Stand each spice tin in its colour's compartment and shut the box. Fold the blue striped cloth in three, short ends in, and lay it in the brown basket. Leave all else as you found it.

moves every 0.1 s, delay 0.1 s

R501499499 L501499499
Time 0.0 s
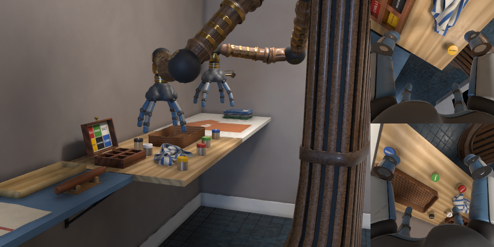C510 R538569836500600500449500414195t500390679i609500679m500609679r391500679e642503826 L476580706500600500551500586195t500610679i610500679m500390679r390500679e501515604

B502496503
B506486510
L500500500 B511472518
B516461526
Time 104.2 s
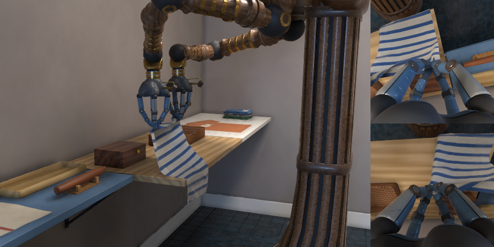C510 R495572756503600500406503466001t500492679i512501681m499513681r490500681e542500848 L471573698502600499514499401000t500510678i512497679m501490678r490501678e489458606

R526455502501518498500 L527454501499493498500e509469499
R526454503500518497500 L527454501499493497500e510471499
R526455501500518497500 L527454501499493497500e511475497
R525453500502517497500 L527454501499493498500e510491491
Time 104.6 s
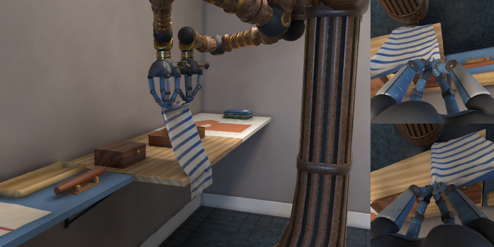C510 R506553757505600498400505493002t500492680i512501681m499513681r490500681e545493854 L482553698505600498524497403000t500510678i512497679m501490678r490501678e494443604

R524454500502518497500 L527454500499493498500e509497490
R524455501501518497500 L526455500499493497500e506503491
R523459503501516498500e504461508 L524459501499493497500e504501494
R521464503500514498500e506455508 L521464502499494498500e501501499
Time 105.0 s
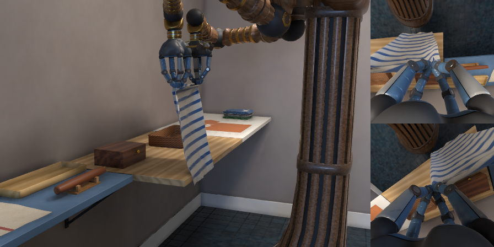C510 R517533757507600497402508519000t500493679i511499680m499513681r490500681e545483856 L494533697507600497534495406000t500510678i512497679m501490678r490501678e499439599

R517472502500511498500e505469505 L517471502499496498500e504489502
R511480502500508498500 L512480502499497498500e502494501
R506489501500504498500 L506489501e498504501
L502496501e496506501
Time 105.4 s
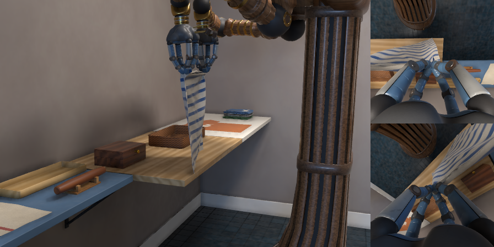C510 R524521758508600497407509535001t500493679i511500680m499513681r490501681e547469859 L501521698509600497540493409000t500510678i512497679m501490678r490501678e502436597

R501500500
hold
hold
hold
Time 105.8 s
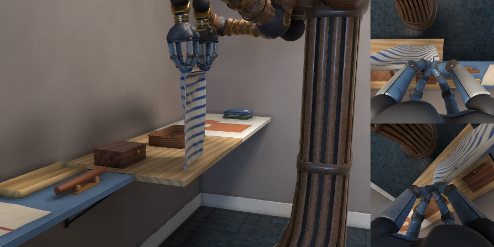C510 R524520758509600496407510536001t500493679i511500680m499513681r490501681e547468859 L501520698510599497541493409000t500510678i512497679m501490678r490501678e501437597

R503499501
R503499502 L503498501
hold
hold
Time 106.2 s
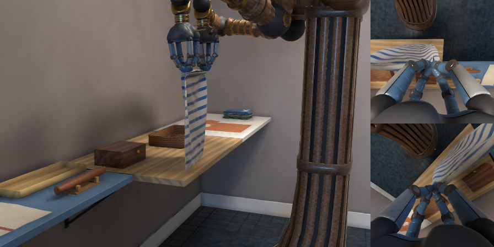C510 R525520758509600496407510536001t500493679i511500680m499513681r490501681e547468859 L502520698510599497541493409000t500510678i512497679m501490678r490501678e501437597

hold
hold
hold
hold
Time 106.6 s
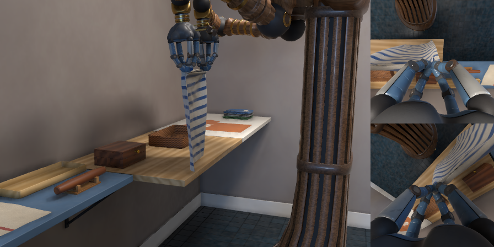C510 R525520758509600496407510536001t500493679i511500680m499513681r490501681e547468859 L502519698510599497540493409000t500510678i512497679m501490678r490501678e501437597

L501499500
R503499502 L501499499
R503499503 L501499498
R503500504 L501499498
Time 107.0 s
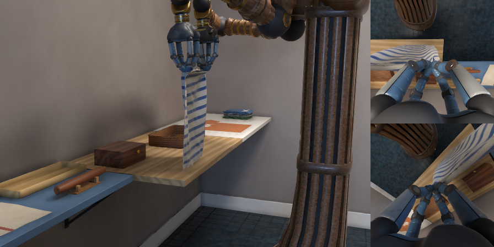C510 R525520759509600496407510536001t500493679i511500680m499513681r490501681e547468859 L502519698510599497541493409000t500510678i512497679m501490678r490501678e501437597

R503500504 L501499498
R503500504 L500500498
R503499505 L500500498
R501499500 L502499501
